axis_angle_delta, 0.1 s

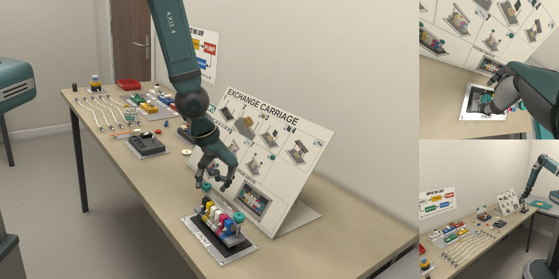R 207 -484 95, -6 21 -97, 26 -94 -22, 34, tips 9 11 124, 15 76 125, 6 43 74. Base. Camera -479 -528 541, 90 8 -42, 12 -99 7

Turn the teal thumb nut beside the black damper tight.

position: 0.8 -0.9 0.0; rotation: 0.02 -0.06 1.00 0.5; gripper: 2.1; thumb: 0.8 0.3 0.1; index: 0.0 0.0 0.0; middle: 0.1 0.0 0.0
base: 0.0 0.0 0.0
